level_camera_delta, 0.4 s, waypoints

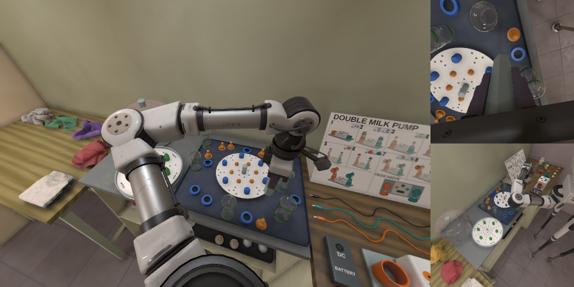R 173 400 284, 0 100 0, -39 0 -92, 25. Base. Camera 626, 0 66 75, 100 0 0

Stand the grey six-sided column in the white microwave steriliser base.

R358508559500478501475
